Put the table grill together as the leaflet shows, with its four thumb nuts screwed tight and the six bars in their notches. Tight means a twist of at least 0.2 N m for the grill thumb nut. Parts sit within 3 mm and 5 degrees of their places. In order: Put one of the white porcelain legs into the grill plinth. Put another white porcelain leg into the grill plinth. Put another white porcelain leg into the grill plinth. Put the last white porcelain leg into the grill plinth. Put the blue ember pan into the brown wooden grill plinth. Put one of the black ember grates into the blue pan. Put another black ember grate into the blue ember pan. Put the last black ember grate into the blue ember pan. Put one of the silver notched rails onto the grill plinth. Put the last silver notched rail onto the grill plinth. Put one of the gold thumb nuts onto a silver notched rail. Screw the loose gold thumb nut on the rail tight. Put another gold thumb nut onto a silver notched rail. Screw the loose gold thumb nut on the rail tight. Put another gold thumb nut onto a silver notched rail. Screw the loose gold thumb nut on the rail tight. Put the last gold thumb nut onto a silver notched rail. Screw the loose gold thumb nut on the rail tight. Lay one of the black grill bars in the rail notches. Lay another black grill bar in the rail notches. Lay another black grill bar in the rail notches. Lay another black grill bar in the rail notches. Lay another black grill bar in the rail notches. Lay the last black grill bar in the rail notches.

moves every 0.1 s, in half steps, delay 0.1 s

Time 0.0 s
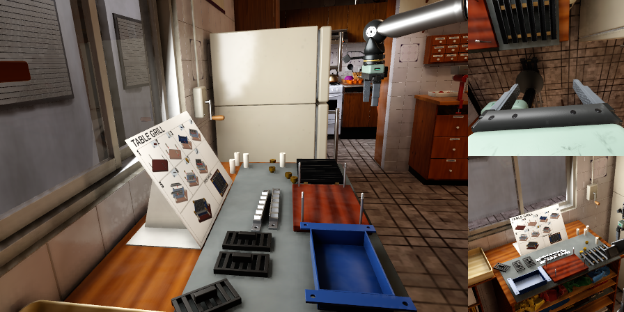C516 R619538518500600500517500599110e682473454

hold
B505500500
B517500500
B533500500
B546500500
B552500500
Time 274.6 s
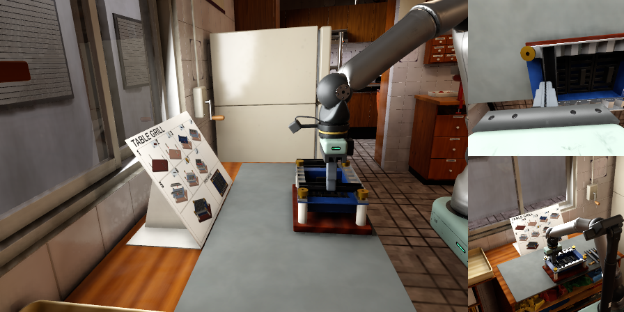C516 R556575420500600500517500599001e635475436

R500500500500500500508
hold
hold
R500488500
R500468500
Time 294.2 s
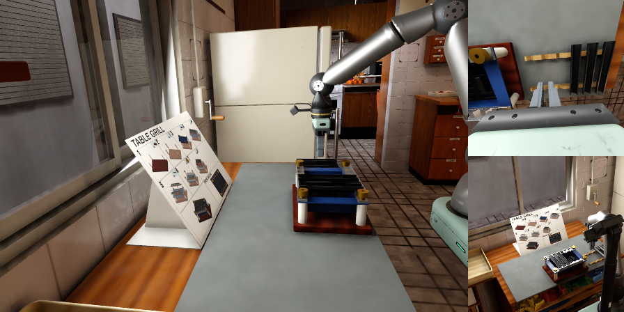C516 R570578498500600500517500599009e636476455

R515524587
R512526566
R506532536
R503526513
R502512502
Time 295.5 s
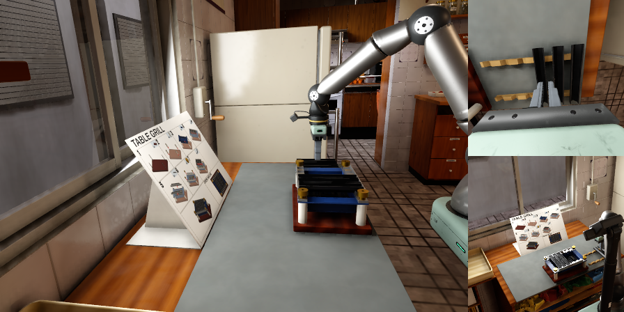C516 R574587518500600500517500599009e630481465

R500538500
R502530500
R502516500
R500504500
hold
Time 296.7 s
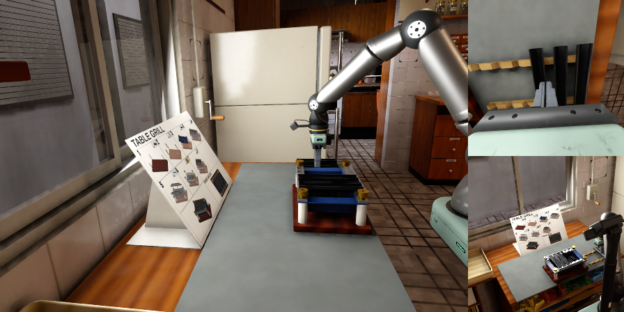C516 R574595518500600500517500599001e627483468

R500464500
R500440500
R500426500
R500430500
R500446500
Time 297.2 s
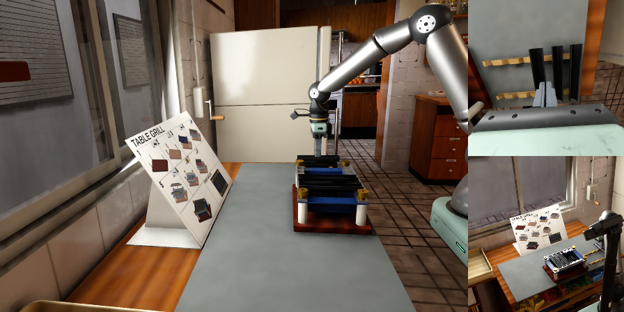C516 R574583518500600500517500599001e631480464

R500470500
hold
hold
hold
R498480498
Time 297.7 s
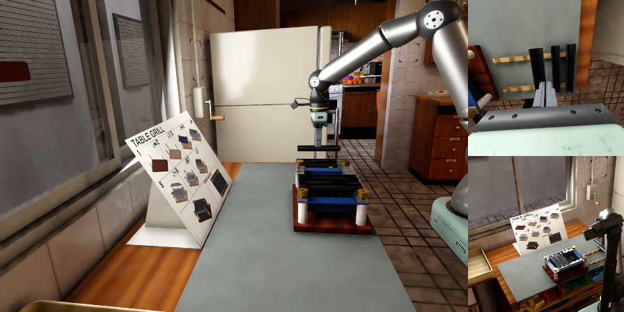C516 R574576518500600500517500599001e634478462

R498460491
R495452468
R488456442
R485468419
R482482406
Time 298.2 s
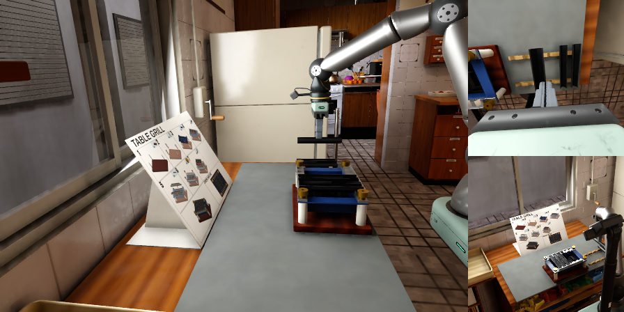C516 R572565509500600500517500599001e638476458

R481488400
R482490398
R481490400
R479488399
R482488398
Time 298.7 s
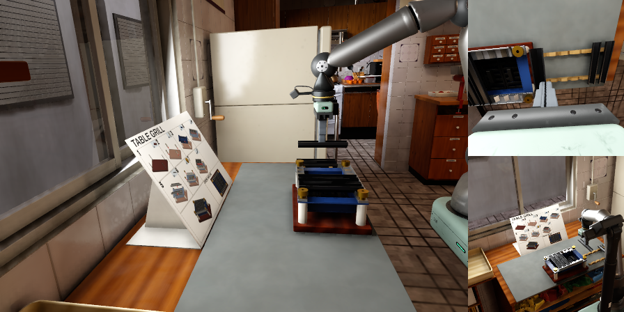C516 R567562481500600500517499599001e644472448

R481490400
R481490400
R482494404
R486510423
R489530446
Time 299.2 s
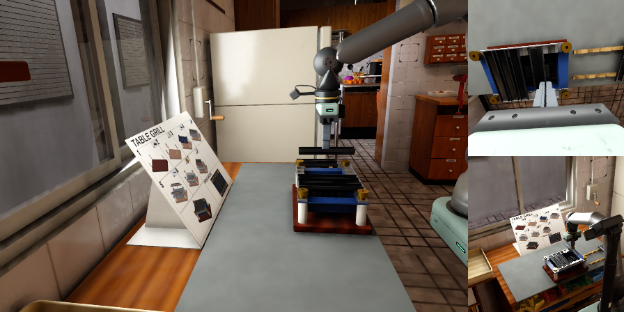C516 R562560454500600500517500599001e647472442

R494540472
R498538489
R500524498
hold
hold
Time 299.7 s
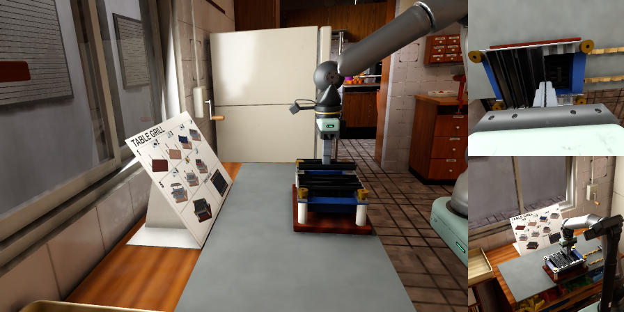C516 R561569448500600500517500599001e643472442

hold
R500500502
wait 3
R498506500
R498514502
R500518502
R500518500
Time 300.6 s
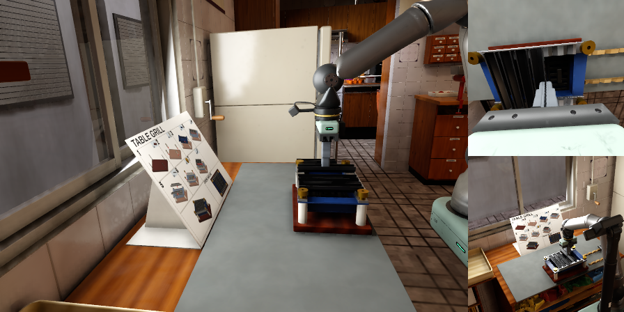C516 R561571449500600500517500599001e642473442

R500518500
R500516500
R500510500
hold
hold
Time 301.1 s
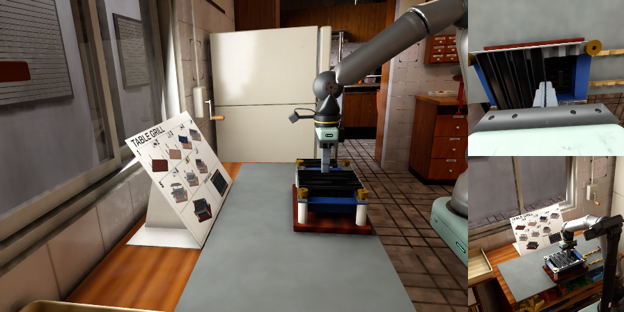C516 R561575449500600500517500599001e640473442

R500500500500500500514
R500500500500500500508
R500496500
R500480500
R502464502
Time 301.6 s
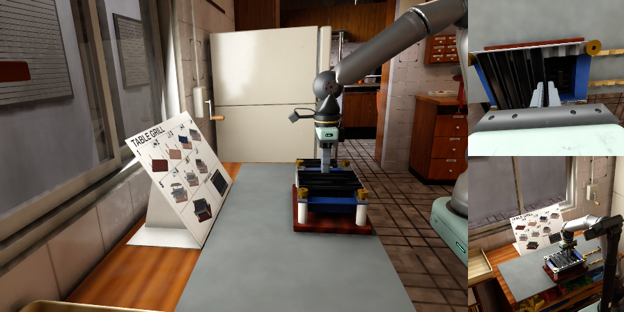C516 R561574449500600500517500599009e640473442

R504454511
R505456526
R509480551
R513510572
R515524587
